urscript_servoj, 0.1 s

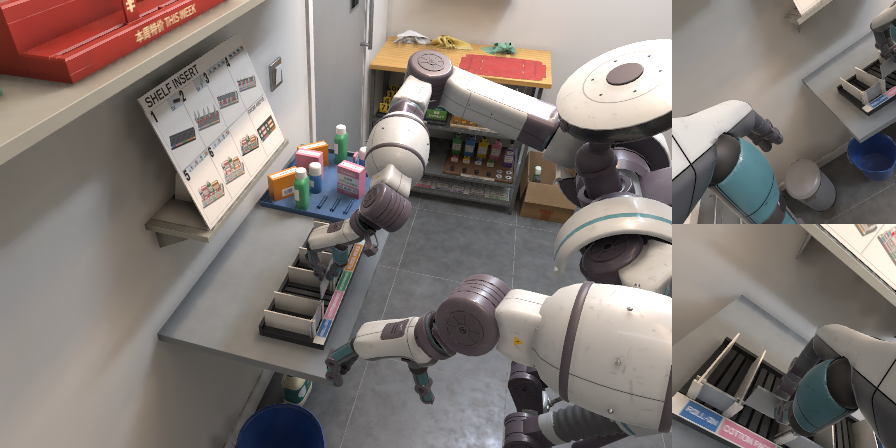R joints 134 13 -105 112 58 -83 103, 664 154 126, 7 -4 -100, 100 1 7, 0, tips 21 49 153, 28 66 155, 5 68 154. L joints 78 129 -46 135 101 -43 21, 438 506 262, 0 0 -100, -100 0 0, 119, tips 22 14 152, 30 -130 154, 6 -130 154. Torso joints 392. Base. Camera 342 1014 972, 26 -75 -61, -95 -33 0
servoj([2.3459, 0.2285, -1.8369, 1.9557, 1.0060, -1.4515, 1.7951]) # right
rq_move(255) # right
set_thumb([0.021, 0.049, 0.153]) # right
set_index([0.028, 0.066, 0.155]) # right
set_middle([0.005, 0.068, 0.154]) # right
servoj([1.3553, 2.2478, -0.7948, 2.3585, 1.7714, -0.7434, 0.3583]) # left
rq_move(0) # left
set_thumb([0.022, 0.014, 0.152]) # left
set_index([0.030, -0.130, 0.154]) # left
set_middle([0.006, -0.130, 0.154]) # left
set_torso([0.392])
set_base([0.000, 0.000, 0.0000])

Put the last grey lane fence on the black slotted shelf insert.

servoj([2.3384, 0.2266, -1.8421, 1.9548, 0.9978, -1.4515, 1.7980]) # right
set_thumb([0.023, 0.071, 0.144]) # right
set_index([0.029, 0.050, 0.148]) # right
set_middle([0.006, 0.061, 0.151]) # right
